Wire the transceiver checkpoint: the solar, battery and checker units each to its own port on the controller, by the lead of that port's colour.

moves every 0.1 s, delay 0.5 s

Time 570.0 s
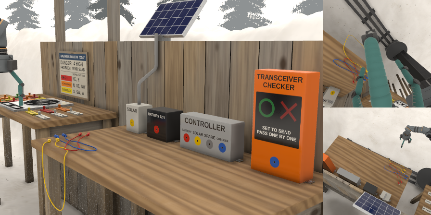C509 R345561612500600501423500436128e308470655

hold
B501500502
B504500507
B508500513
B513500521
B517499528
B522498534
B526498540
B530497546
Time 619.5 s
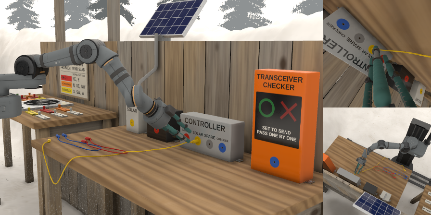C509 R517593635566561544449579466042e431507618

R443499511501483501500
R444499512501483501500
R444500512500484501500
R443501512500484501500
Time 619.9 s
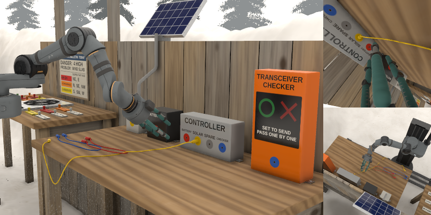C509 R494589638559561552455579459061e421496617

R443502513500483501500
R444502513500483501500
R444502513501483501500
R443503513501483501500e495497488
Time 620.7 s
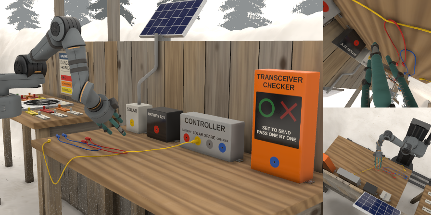C509 R447588648531561573477579443060e409487609

R444506515500483501500
R444507515500483500500
R444507515500484500500
R445508515499485501500
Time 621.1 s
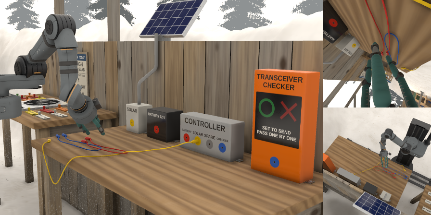C509 R423589654514561578490579440060e405486605

R446509516499486501500
R448510518500490501500
R451512518500493501500
R460513516499496501500
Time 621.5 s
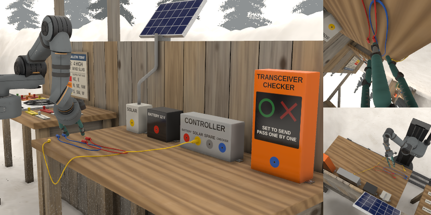C509 R400592661496561579505579439060e403487603

R471513514
R484511511e477504535
R493508508e481498542
Re491499523
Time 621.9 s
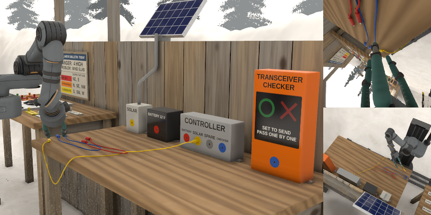C509 R377596669484561578514579441060e398492601

R499502500
hold
hold
hold
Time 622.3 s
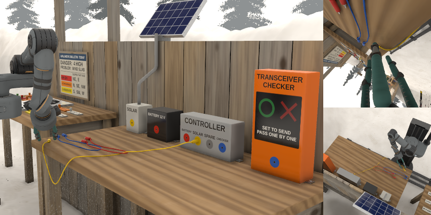C509 R368600674482561577515579441060e389498603

hold
hold
hold
hold
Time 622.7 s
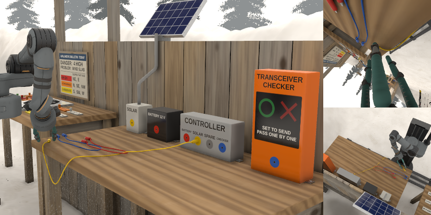C509 R367601675482561577515579441060e387498608

R500500501500500500466
R501502502500501500500
R501503503500502500500
R501504504500502500500
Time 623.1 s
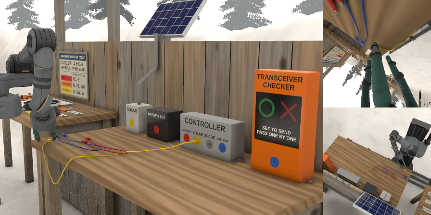C509 R367601675482561577515579440060e387498609

R501504504
R501504503500501500500
R501504503500502500500
R501504503
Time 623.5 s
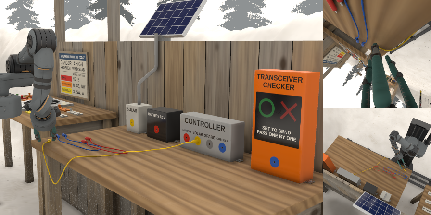C509 R367602676482561577514579440053e387498609

R501504503
R501504503
R501504504
R501504504
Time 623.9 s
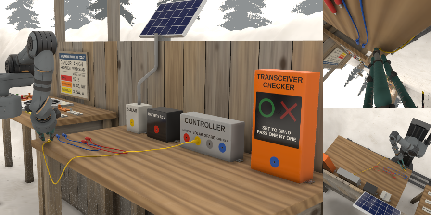C509 R367603677484561577513579440026e387500609

R501504503
R501504503
R501504503
R500500500
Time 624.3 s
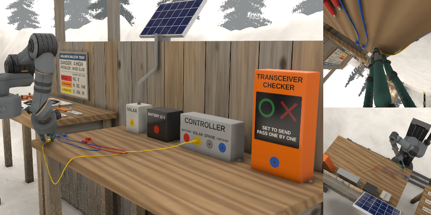C509 R368605679485561578512579440026e388502610

hold
hold
hold
hold
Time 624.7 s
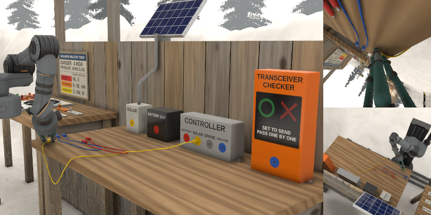C509 R368606680484561578512579440026e389504611

hold
R500501500500500500490
R500503500500500500474
R501504500
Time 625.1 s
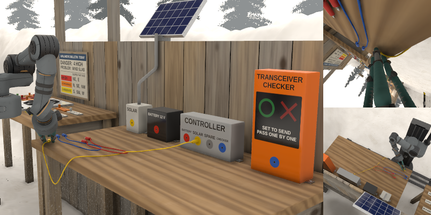C509 R368606680484561577512579440026e389504611

hold
R501502501
hold
hold
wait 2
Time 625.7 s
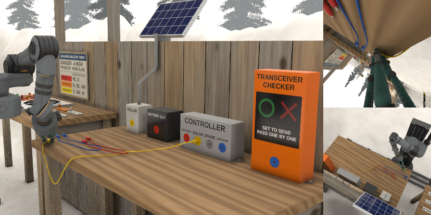C509 R368607680484561578512579440016e389504611

hold
hold
hold
hold
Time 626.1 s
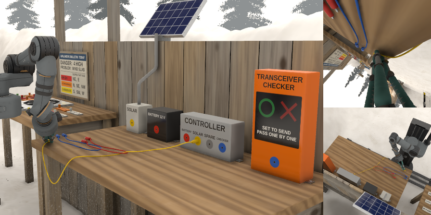C509 R368607680484561577512579440010e389505611

hold
hold
hold
hold
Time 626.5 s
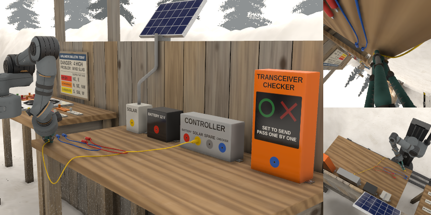C509 R368607680484561577512579440009e389505611

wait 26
R500499500
R502494499
R506486499
R515474498500502500500
R524465497500506500500
R532463498501512500500e486459519
R537464500502516500500e479465523
R541467503501519499500e481470522
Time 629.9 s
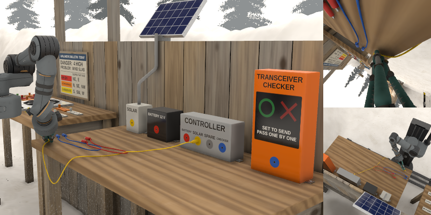C509 R368607680484561577512579440009e389504611

R544471505501520499500e486475520
R547476509502520500500e489481524
R548480513502520499500e489486528
R547486518501520499500e494491529
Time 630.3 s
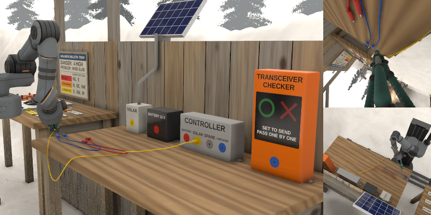C509 R378593678491562578507578438009e387488618

R547492522501521499500e498495530
R546499526501521499500e498500534
R543504530500521499500e501506538
R538509533500520499500
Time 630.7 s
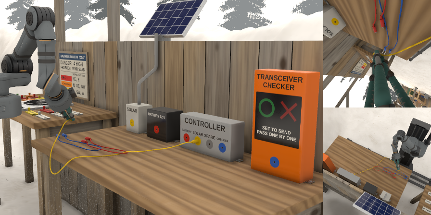C509 R396581680512562577489578439009e381476629

R535514534500520499500
R531518535500521499500
R528521536500520499500
R525525538499518499500
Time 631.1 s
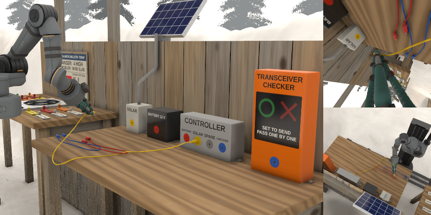C509 R416578689534562571473579445009e380474643

R523526538499515500500
R519524533499510500500
R515520527
R511514518
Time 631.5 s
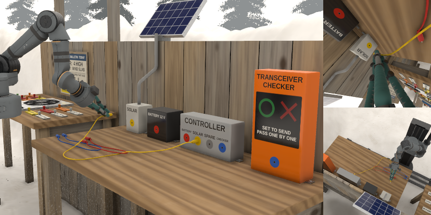C509 R432583703552561559458579455009e382480661

R508509510
R504504504
hold
hold
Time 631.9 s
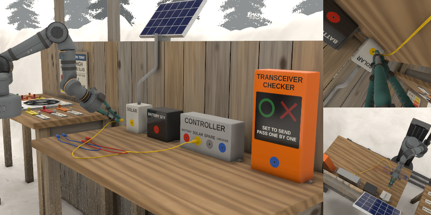C509 R442594718564562546450579464009e384490682

hold
hold
hold
hold
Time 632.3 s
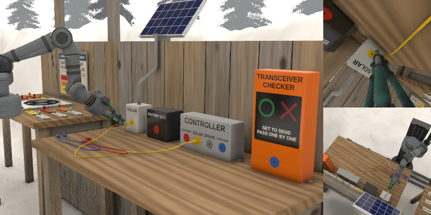C509 R446598724564562546450579464009e386494686

hold
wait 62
R500500501501500500500
R501499503
R503498504
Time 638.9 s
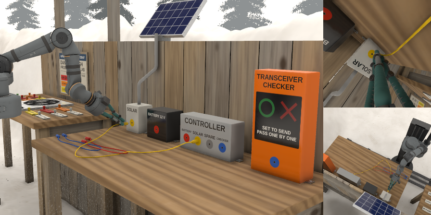C509 R446598724564562546450579464009e386494686

R503497504
R503497503501501500500
R503498504
R503499504
R503501502
R504503501
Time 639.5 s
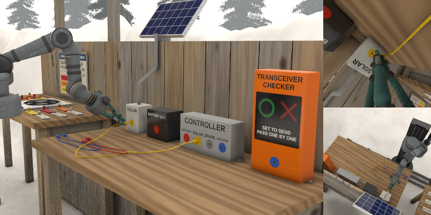C509 R446597725564561546450579464009e386494687

R504504501
R504503501
R504503501
R503503501
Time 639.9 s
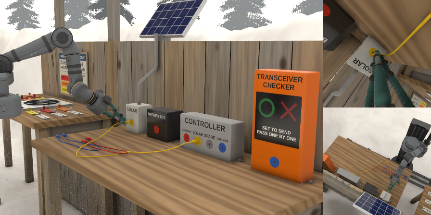C509 R447597727564561546450579465009e386494688

R504504501
R505505501
R500499500
hold
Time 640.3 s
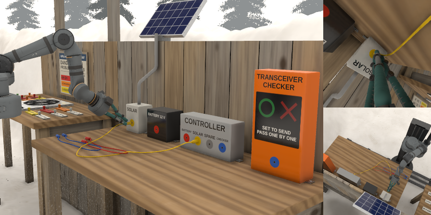C509 R449598727565561546450579466009e387496688

hold
hold
hold
hold
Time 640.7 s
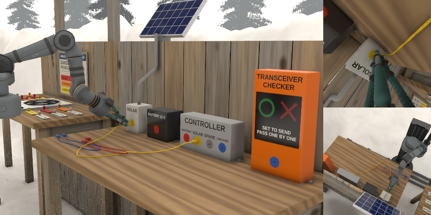C509 R450600727564561546450579465009e388497688

R500498501
R500496502
R502495504
R506496506
R509497508
R511497510
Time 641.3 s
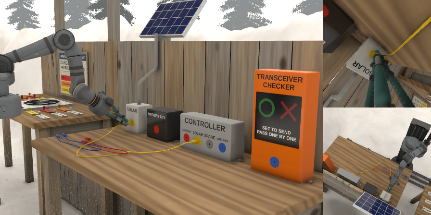C509 R450599727564561546450579465009e388496688

R514497512
R516496514
R515496513
R515495514
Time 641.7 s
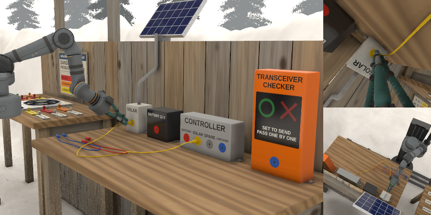C509 R450598728564562545449578465009e387495689

hold
R515495513
R511496510
R508497507
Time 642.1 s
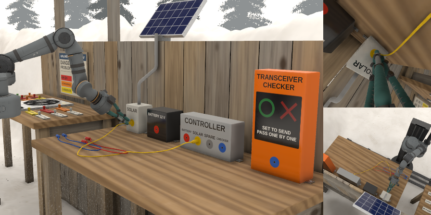C509 R451598728563564544447577464009e388494690

R503498504
R500499502
R500499501
hold
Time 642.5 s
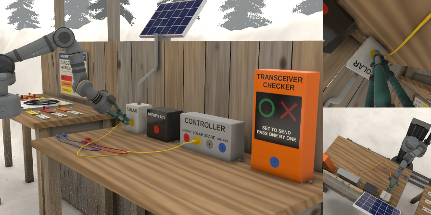C509 R451598728562565544447576463009e388494690

hold
hold
hold
hold
